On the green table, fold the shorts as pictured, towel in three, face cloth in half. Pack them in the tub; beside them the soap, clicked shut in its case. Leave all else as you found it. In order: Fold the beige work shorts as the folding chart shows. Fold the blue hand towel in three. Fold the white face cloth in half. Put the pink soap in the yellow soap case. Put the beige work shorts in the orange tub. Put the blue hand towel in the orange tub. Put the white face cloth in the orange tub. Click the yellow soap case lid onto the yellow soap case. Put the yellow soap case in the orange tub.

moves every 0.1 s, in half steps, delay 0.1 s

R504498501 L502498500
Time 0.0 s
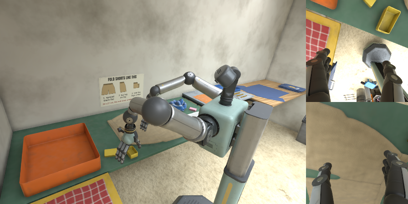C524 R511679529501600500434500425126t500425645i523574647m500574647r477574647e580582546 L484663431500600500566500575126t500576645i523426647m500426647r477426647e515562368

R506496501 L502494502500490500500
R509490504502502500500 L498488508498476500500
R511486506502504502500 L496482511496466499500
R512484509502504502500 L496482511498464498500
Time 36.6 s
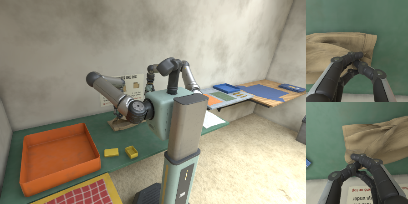C524 R507659617500600501416500445000t500500641i523494642m500515649r477494641e577569594 L444679558500600500416500445000t500501641i523506641m500484649r477505642e420579494

R540456437e543464481 L524478466
R538460437e538462475 L524480466
R538464437e539470480 L522484466
R538468439e538482486 L522488466
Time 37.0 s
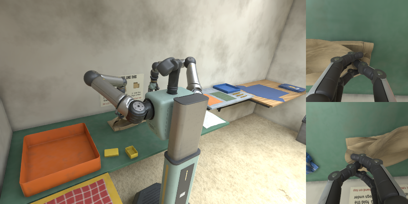C524 R516649604500600501416500445000t500500641i523494642m500515649r477494641e588560590 L449675551500600500416500445000t500501641i523506641m500484649r477505642e419576489

R537472441e538486486 L521488468
R536476444e534476477 L521488470
R534478446e530474476 L521490470
R531482449e526484483 L518494471
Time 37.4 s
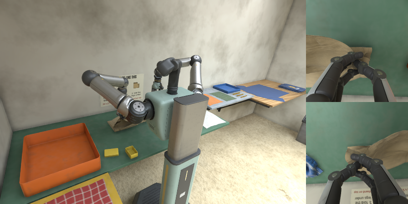C524 R524643591500600500416500445000t500500641i523494642m500515649r477494641e598555585 L454673544500600500416500445000t500501641i523506641m500484649r477505642e418575485

R529488453 L516494475
R525490460 L515494479
R522490466 L514496483
R513494478 L508498490
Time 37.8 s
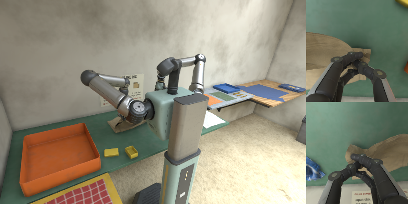C524 R530640581500600500416500445000t500500641i523494642m500515649r477494641e604553582 L457672538500600500416500445000t500500641i523506641m500484649r477505642e417574482

Ri500499499 L503498495i500501500
hold
hold
R502498498
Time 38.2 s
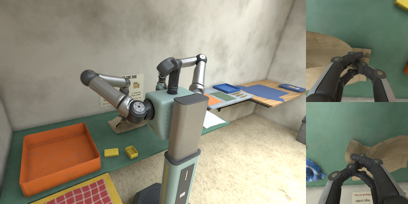C524 R531640579500600500416500445000t500500641i523494641m500515649r477494641e606553582 L458671537500600500416500445000t500500641i523506641m500484649r477505642e417574482

hold
hold
R500496498
hold
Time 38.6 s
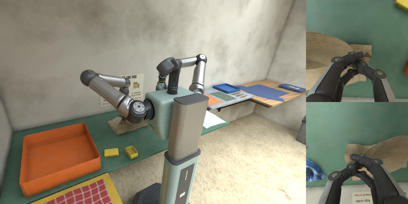C524 R531640579500600500416500445000t500500641i523494641m500515649r477494641e606553582 L458671537500600500416500445000t500500641i523506641m500484649r477505642e417574482

hold
hold
hold
hold
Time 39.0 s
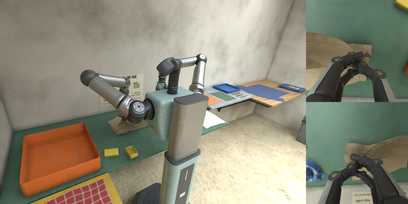C524 R531640579500600500416500445000t500500641i523494641m500515649r477494641e606553582 L458672537500600500416500445000t500500641i523506641m500484649r477505642e417574482

hold
hold
hold
R494498511 L497498503
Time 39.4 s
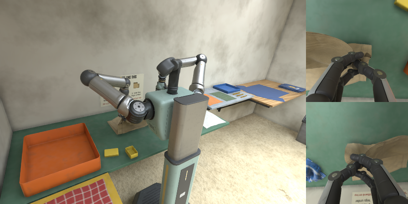C524 R531640579500600500416500445000t500500641i523494641m500515649r477494641e606553582 L458672537500600500416500445000t500500641i523506641m500484649r477505642e417574482

R487496522 L492496510
R482496529 L489496514
R481496531 L491496514
R481500531e475496501 L490496516
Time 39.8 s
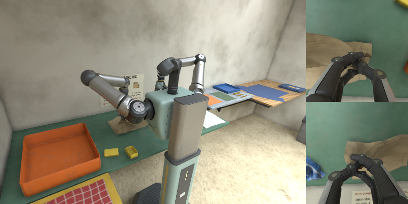C524 R529639583500600500416500445000t500500641i523494641m500515649r477494641e603553583 L457671539500600500416500445000t500500641i523506641m500484649r477505642e417574483

R481504531 L488498516
R482508529 L488502516
R482512529 L488504518
R484518529 L488506518
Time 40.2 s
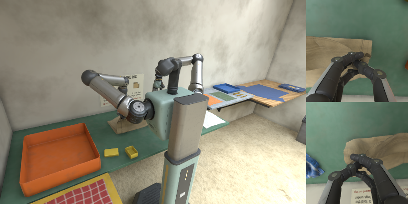C524 R524640590500600500416500445000t500500641i523494641m500515649r477494641e598553583 L454671543500600500416500445000t500500641i523506641m500484649r477505642e417574484

R484524527 L488508518
R486528526 L488510516
R486532526 L488510516
R484534525 L488512516
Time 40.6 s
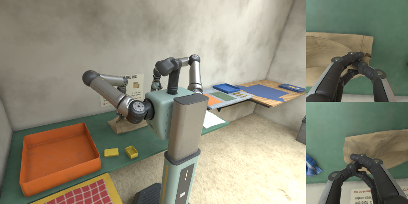C524 R521646597500600500416500445000t500500641i523494641m500515649r477494641e593556586 L451673547500600500416500445000t500500641i523506641m500484649r477505642e418576487

R484536525 L488514518
R484538525e471516510 L488514516
R484538525 L491514514e505504513
R486534526 L491512514
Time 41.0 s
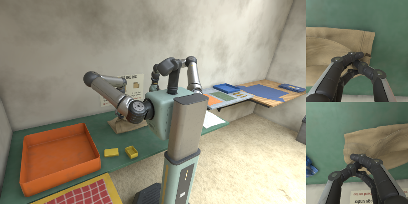C524 R517654603500600500416500445000t500500641i523494641m500515649r477494641e588560589 L448677551500600500416500445000t500500641i523506641m500484649r477505642e418578490

R487532524 L491510512
R487530522 L491512512
R488526520e479524514 L494510511
R492514510e485520511 L497504505
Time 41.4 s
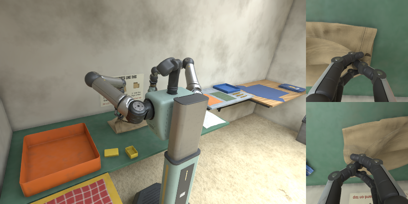C524 R514662608500600500416500445000t500500641i523494641m500515649r477494641e583564592 L446680555500600500416500445000t500500641i523506641m500484649r477505642e419579492

hold
hold
hold
hold
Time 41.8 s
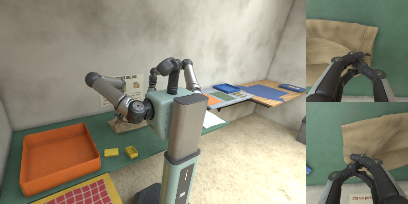C524 R512664610500600500416500445000t500500641i523494641m500515649r477494641e582566593 L445680556500600500416500445000t500500641i523506641m500484649r477505642e419580493

hold
hold
hold
hold
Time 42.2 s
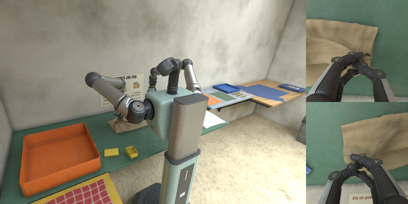C524 R512664610500600500416500445000t500500641i523494641m500515649r477494641e582566593 L445680556500600500416500445000t500500641i523506641m500484649r477505642e419580493

R496504509 L497500503
R487512522 L492504509
R482518529 L489510514
R479522532e467528511 L486512517
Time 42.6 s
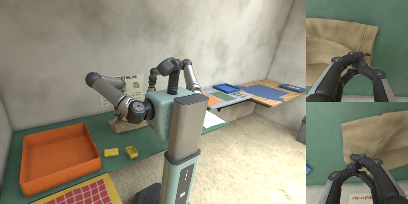C524 R511665612500600500416500445000t500500641i523494641m500515649r477494641e580567594 L444681557500600500416500445000t500500641i523506641m500484649r477505642e419580493

R476526538e464540515 L486512519
R475530542 L486514519
R472534543 L486516519
R470538545 L485518521
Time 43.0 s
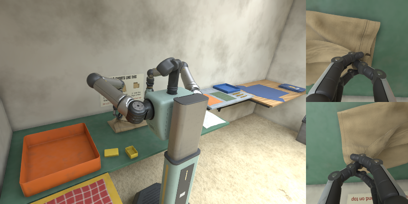C524 R506671621500600500416500445000t500500641i523494641m500515649r477494641e573574596 L441684561500600500416500445000t500500641i523506641m500484649r477505642e420582496

R470540547e447550507 L485520521
R472542545e448554505 L485520521
R474544544e445552498 L488520520
R474544544e442558496 L488520518
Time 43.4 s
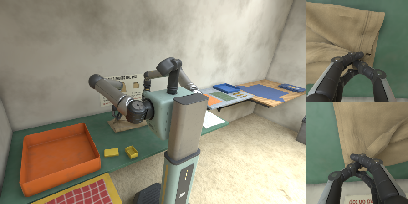C524 R499680631500600499416500445000t500500641i523494641m500515649r477494641e562583597 L438689566500600500416500445000t500500641i523506641m500484649r477505642e422585501

R476540538e446562495 L489520514
R479536532 L489518512
R484534529 L492516510
R487526524 L494512509
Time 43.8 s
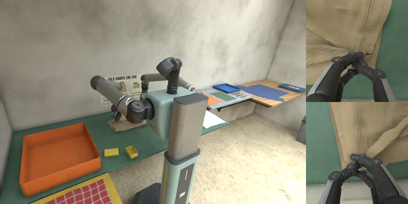C524 R494690640500600499416500445000t500500641i523494641m500515649r477494641e551594596 L435693570500600500416500445000t500500641i523507641m500484649r477505642e423589504

R492514510 L497506503
R498504502 L500500500
hold
R505498497
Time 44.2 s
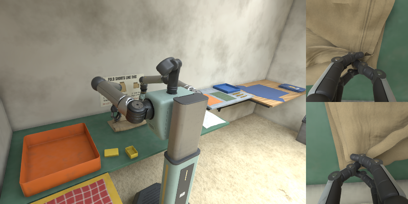C524 R491694644500600500416500445000t500500641i523494641m500515649r477494641e545599594 L434695572500600500416500445000t500500641i523506641m500484649r477505642e423590505

hold
hold
R502500500 L500500502
R501504506 L497502503
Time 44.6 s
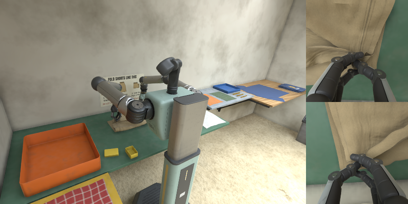C524 R491694644500600500416500445000t500500641i523494641m500515649r477494641e546599594 L434695571500600500416500445000t500500641i523506641m500484649r477505642e423590505

R500508508 L495504505
R498508508 L495504505
R498508508 L495504505r500501499
R499506506m500477491 L495502503
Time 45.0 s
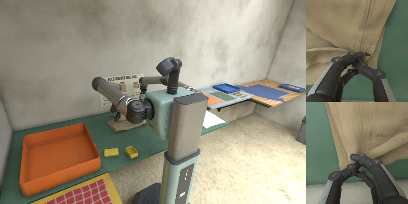C524 R491695646500600500416500445000t500500641i523494641m500515649r477494641e543602592 L433696573500600500416500445000t500500641i523506641m500484649r477505642e424591506

R503502505t500508495i500504502m500481493r500503502 L496500501t500492495i500496502m500520492r500497501
R508500502t500499500i500509504m500487495r500508504 L496500499t500501500i500491504m500514495r500491504
R508500500502500500500t500488503i500516505m500495497r500516505 L497498497t500512503i500484505m500506497r500484505
R508498502t500490504i500511504m500492497r500511504 L495498497t500509504i500489504m500509497r500488505
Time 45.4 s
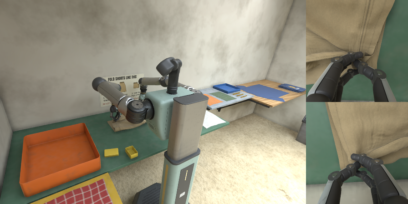C524 R491697648500600500416500445000t500500641i523496642m500515649r477497642e541605591 L431697573500600500416500445000t500501641i523504642m500484650r477503642e424592507

R508498502t500487504i500510503m500495497r500510503 L495498497t500513504i500490502m500506496r500487503
R508498500t500491503i500504501m500496498r500504501 L495500495t500509503i500495501m500505497r500495501
R508498500502500502500t500489501i500506500m500501498r500506500 L497500495t500511501i500491501m500500497r500495500
R508498502t500498500i500502500m500500499r500502500 L497498497t500503501i500496501m500500499r500499500
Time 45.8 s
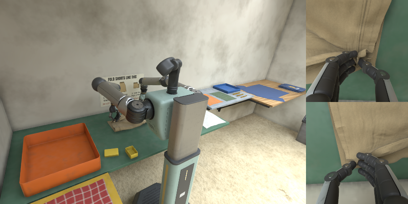C524 R491697649500600501416500445005t500488645i523509646m500510646r477509647e541605592 L430697573500600500416500445005t500513645i523491646m500490646r477489647e424592506

R510498502t500498499i500505500m500505500r500505500 L497498497t500502499i500495500m500496499r500496500
R508500500t500501499m500504501r500503500 L495498497t500499499i500498500m500496500r500498500
R508500500t500497499i500506500m500507501r500506500 L495498497t500503499i500495500m500492500r500495500
R508498502502500500500t500499500i500502500m500503501r500502500 L495498497t500501500i500498500m500497501r500498500
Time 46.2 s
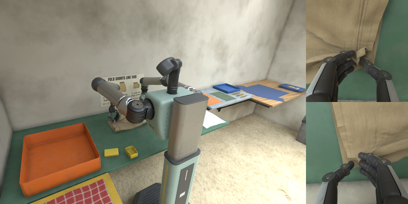C524 R492697650499600501417500445011t500484645i523513646m500513646r477513646e543604593 L429697573500600500416500445012t500517645i523486646m500487645r477486647e423592506

R508498502t500496500i500505500m500505500r500504500 L495498495t500504500i500496500m500495501r500495500
R508498500t500498500i500502500m500502500r500502500 L495500495t500502500i500498500m500499501r500498500
R508498500t500495500i500505500m500505500r500505500 L495500497t500505500i500495500m500496501r500495500
R508498502502500500500t500498500i500502500m500502500r500502500 L495500497t500502500i500499500m500499501r500499500
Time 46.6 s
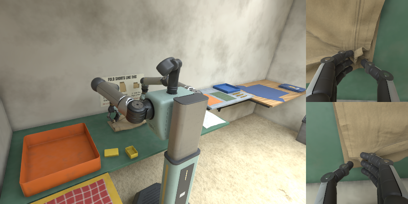C524 R493697651499600502417500445019t500481645i523517646m500517646r477517646e544604593 L427697572500600500416500445020t500519645i523482647m500482646r477482647e423592505

R508500502t500495500i500504500m500504500r500504500 L495498497t500504500i500496500m500496500r500496500
R508498502t500493500i500507500m500506500r500506500 L495496497t500507500i500494500m500494500r500494500
R504490501502500502500t500490500i500510500m500510500r500510500 L494490501t500510500i500490500m500489500r500490500
R500480502505500503500t500488500i500511500m500511500r500512500e505500505 L493480505t500512500i500489500m500489500r500489500
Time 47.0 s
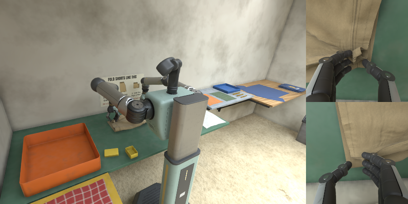C524 R494697652499600503417500445027t500477645i523522646m500522646r477521646e545604594 L426697572500600500416500445027t500523645i523478647m500478647r477478647e422592505

R502470502505500503500t500491500r500509500e509496506 L494470507
R504462501505500503500m500505500e515486507 L495462503i500495500r500495500e511480506
R504454499505500505500 L498454498e508472500
R505448495505500505500 L502448492e504470493
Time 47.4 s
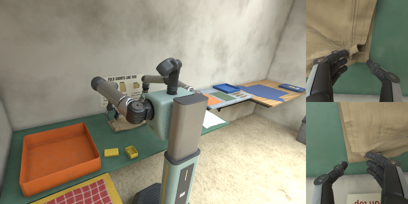C524 R494692653496600507417500445048t500467645i523532646m500532647r477532647e549601596 L424692573500600500416500445048t500534645i523468647m500468647r477468647e423589504

R508448491505500503500 L505448485
R506446489505500503500 L506446481
R509452488 L509452477
R508458490502500500500 L510458480
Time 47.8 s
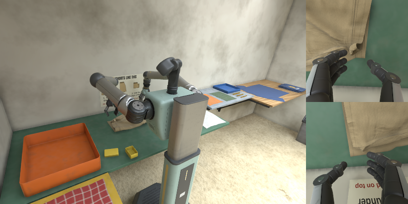C524 R495680652493599511417500445049t500466645i523532646m500533647r477533646e557592598 L425681571500600500416500445050t500535645i523467647m500467647r477467647e423582500

R506476493 L507476487
hold
hold
hold
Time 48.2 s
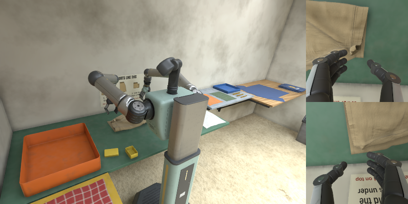C524 R496675651493599512417500445050t500466645i523532646m500533647r477533646e559589598 L426675568500600500416500445050t500535645i523467647m500467647r477467647e422579497

hold
hold
hold
L502498498
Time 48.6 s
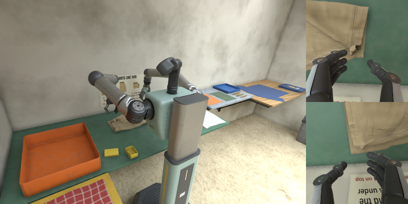C524 R496675651493599512417500445050t500466645i523532646m500533647r477533646e559589598 L426675568500600500416500445050t500535645i523467647m500467647r477467647e422579497

L502498498
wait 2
R501498488500498500500t500496500i500504500m500504500r500503500 L509498496500498500500t500503500i500496500m500497500r500496500
R501498478t500493500i500507500m500507500r500507500 L516498493500494500500t500507500i500493500m500493500r500493500
R502500472498496500500t500490500i500510500m500510500r500510500 L520500494500494500500t500510500i500490500m500490500r500490500
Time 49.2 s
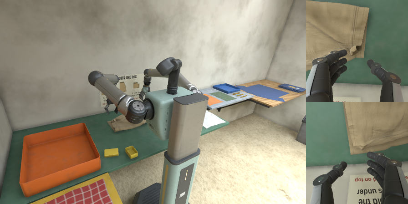C524 R495675650493599511417500444052t500464645i523534646m500534647r477534646e560589598 L427675568500600500417500444052t500536645i523466647m500466647r477466647e422579497

R502502470498494500500t500488500i500512500m500512500r500512500 L522502494500494500500t500512500i500489500m500488500r500489500
R500504469497494497500t500487500i500512500m500512500r500512500 L524504493500492500500t500512500i500488500m500488500r500488500
R500506469497494497500t500487500i500512500m500512500r500512500 L526506493500492500500t500513500i500488500m500488500r500488500
R499508465497492497500t500487500i500512500m500512500r500512500 L526508493502492500500t500513500i500488500m500488500r500488500
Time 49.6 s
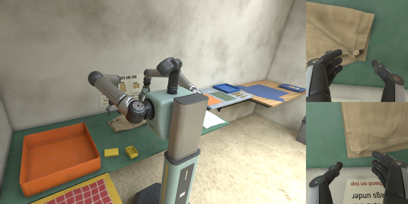C524 R495676644494599509419500441077t500452645i523547647m500547647r477547647e562588598 L432676567500600500420500440077t500548645i523453647m500453647r477453647e422579497

R501510465498492498500t500486500i500512500m500512500r500512500 L526508493502492500500t500514500i500488500m500488500r500488500
R501512465498492500500i500512500m500512500r500511500 L526510493500492500500t500511500i500488500m500488500r500488500
R501514467496494499500t500491500r500508500 L526512493500492500500t500509499
R500518469497494497500 L526516495500490500500r500495499
